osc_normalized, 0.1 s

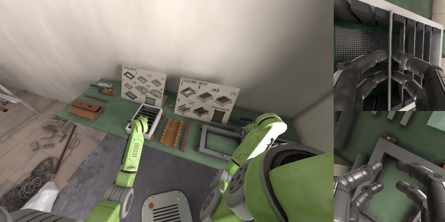R 340 -550 132, 22 -30 -93, -97 0 -23, 20, tips 18 -18 146, 18 18 146, -18 18 146, -18 -18 146. L 610 78 60, 65 3 -76, 71 -40 58, 4, tips 18 11 146, 18 -10 146, -18 -9 147, -18 11 146. Base. Camera 109 -15 744, 64 -12 -76, -18 -98 0

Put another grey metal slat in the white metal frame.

[0.106, -0.093, -0.016, 0.013, -0.037, -0.081, 0.87, 0.000, 0.000, 0.000, 0.000, 0.000, 0.000, 0.000, 0.000, 0.000, 0.000, 0.000, 0.000, -0.017, 0.018, 0.068, -0.005, 0.008, 0.000, 0.84, 0.000, 0.000, 0.000, 0.000, -0.009, 0.001, 0.000, -0.009, 0.001, 0.000, 0.006, 0.001, 0.000, 0.000, 0.000]
